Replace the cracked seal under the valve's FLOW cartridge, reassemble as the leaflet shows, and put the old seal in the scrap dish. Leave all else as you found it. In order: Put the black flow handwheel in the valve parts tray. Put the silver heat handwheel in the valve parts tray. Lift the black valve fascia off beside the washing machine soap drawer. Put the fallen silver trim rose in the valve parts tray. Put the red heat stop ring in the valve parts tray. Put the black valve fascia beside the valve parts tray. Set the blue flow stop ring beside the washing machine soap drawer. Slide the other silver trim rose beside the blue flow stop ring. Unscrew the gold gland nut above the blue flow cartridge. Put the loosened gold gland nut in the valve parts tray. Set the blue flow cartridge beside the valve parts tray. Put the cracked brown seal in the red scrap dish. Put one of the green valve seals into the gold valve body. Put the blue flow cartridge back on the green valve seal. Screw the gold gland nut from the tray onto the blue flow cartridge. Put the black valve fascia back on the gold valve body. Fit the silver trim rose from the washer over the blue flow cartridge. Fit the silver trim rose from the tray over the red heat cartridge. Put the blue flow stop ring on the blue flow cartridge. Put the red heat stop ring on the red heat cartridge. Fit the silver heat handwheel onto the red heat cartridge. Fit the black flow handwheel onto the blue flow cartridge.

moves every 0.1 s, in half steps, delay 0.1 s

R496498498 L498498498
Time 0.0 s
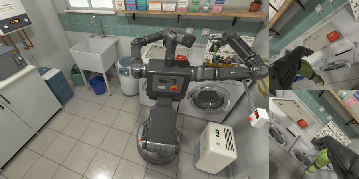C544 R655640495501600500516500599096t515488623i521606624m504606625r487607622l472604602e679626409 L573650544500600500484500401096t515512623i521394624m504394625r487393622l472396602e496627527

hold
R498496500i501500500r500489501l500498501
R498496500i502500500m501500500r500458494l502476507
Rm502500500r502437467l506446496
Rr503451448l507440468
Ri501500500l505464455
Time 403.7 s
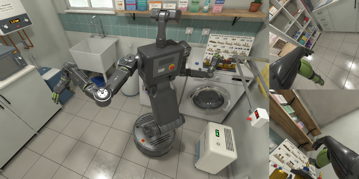C544 R701676549562494578494400498045t515517624i524578625m506577625r490540566l479539559e601692512 L372656401500600500579500561096t515512623i521394624m504394625r487393622l472396602e450628370

R450486530473496523500
R452488532473496525500
R450488532471496525500e453510476
R445492537471496523500
R440496545471494523500e460498499
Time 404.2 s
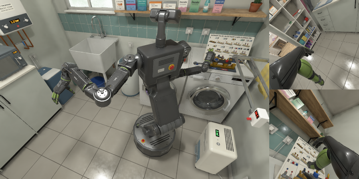C544 R686673557556530577516404525060t515509624i524584625m506584625r490540566l479539559e584696506 L372656401500600500579500561096t515512623i521394624m504394625r487393622l472396602e450628370

R429500556471492521500e452486532
R419504564469492518500
R417508568469492518500
R419508566470492516500
R417508568470490516500
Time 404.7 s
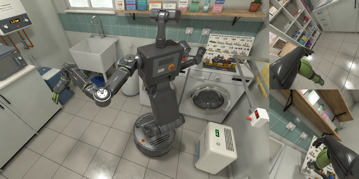C544 R665675572543559568530420551060t515509624i524584625m506584625r490540566l479539559e571692513 L371656401500600500579500561096t515512623i521394624m504394625r487393622l472396602e450628370

R417508568470490516500e460472533
R419508568470490516500e474484513
R419508566470492516500e489494505
R417512566470492516500e498496504
R419512564474492515500e503498504
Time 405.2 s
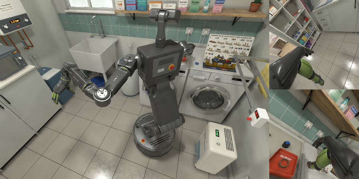C544 R641678590527582551535443574060t515509624i524584625m506584625r490540566l479539559e561687519 L371656401500600500579500561096t515512623i521394624m504394625r487393622l472396602e450628370

R419512566476492513500e511500505
R415516566476494511500e517502506
R417516564479494509500e523504509
R415518564481494508500e528502516
R415518564483494508500e531498522
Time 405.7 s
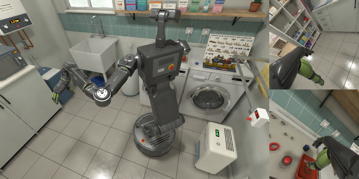C544 R617683608514594531536466587060t515509624i524584625m506584625r490540566l479539559e565686521 L371656401500600500579500561096t515512623i521394624m504394625r487393622l472396602e450628370

R415516564483494508500e535490529
R415516566483494508500e538482537
R415518566483494508500e535476545
R413518564483492508500e532468550
R413520564483492508500e527458556
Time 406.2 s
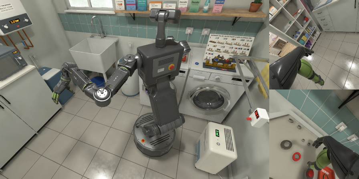C544 R591689626506599512532487594060t515509624i524584625m506584625r490540566l479539559e576681534 L371656401500600500579500561096t515512623i521394624m504394625r487393622l472396602e450628370

R418528560485494508500e524454553
R429536552487496506500e518456547
R456540533491496505500e515472528
R482536516e509492509
R495522505
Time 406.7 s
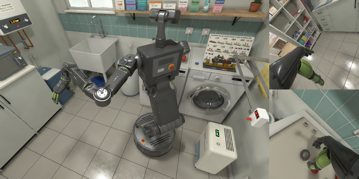C544 R574698638502600499530500596060t515509624i524584625m506584625r490540566l479539559e580672544 L371656402500600500579500561096t515512623i521394624m504394625r487393622l472396602e450628370

R500506500
hold
hold
hold
hold
hold
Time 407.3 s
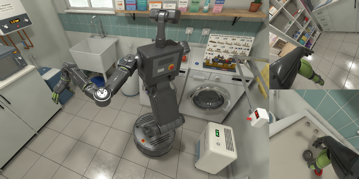C544 R573701639501600500529500596060t515509624i524584625m506584625r490540566l479539559e580672543 L371656402500600500579500561096t515512623i521394624m504394625r487393622l472396602e450628370

R504498497
hold
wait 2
Rt500499500i500502500m500499500
Rt500495501i498507501m499489498
Rt500488501i495514501m499468479
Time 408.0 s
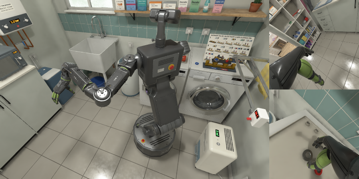C544 R573701638501600500529500596061t515509624i524585625m506584625r490540566l479539559e580673543 L371656401500600500579500561096t515512623i521394624m504394625r487393622l472396602e450628370

Rt500483499i494517499m500463461
Rt501485498i494513498m501476457
Rt500491498
Rt500496499
Rm500499496
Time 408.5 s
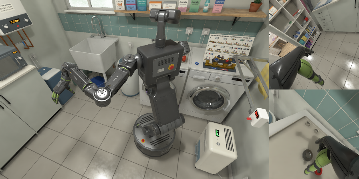C544 R573701638501600500529500596071t515488623i516604624m506544577r490540566l479539559e580673543 L371656401500600500579500561096t515512623i521394624m504394625r487393622l472396602e450628370

hold
R502504500t500511501i499488501
R502510500
R504514499t500512500i500488498
R504518499t500510496i500490489
R504520499t500511489i500494492
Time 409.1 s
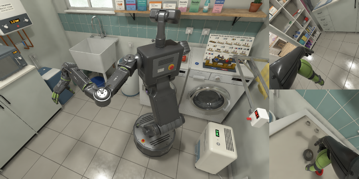C544 R573703638501600500529500596052t515500624i515591625m506543574r490540566l479539559e580673543 L371656401500600500579500561096t515512623i521394624m504394625r487393622l472396602e450628370

R504518499t500505493i500497492
R502514498t500502494i500499496
R502508498t500502499i500498500
Rt500508498i501493500m500500498r500500498l500500499
Rt500501497i500500499m500501500r500500501l500500501
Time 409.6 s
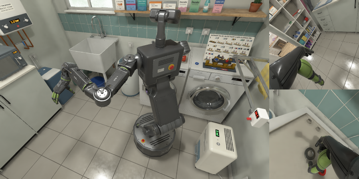C544 R573708638501600500529500596038t515510615i515583614m506543574r490540566l479539559e581674542 L371656401500600500579500561096t515512623i521394624m504394625r487393622l472396602e450628370

Rt500499498r500500501l500500501
Rm500500501
hold
R502506500
R500516502
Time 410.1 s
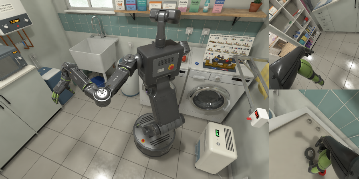C544 R573708638501600500529500596036t515511613i515582613m506544574r490540566l479539560e581674541 L371656401500600500579500561096t515512623i521394624m504394625r487393622l472396602e450628370

R500522502
R500520502
R502518500
R502512500
R502508500
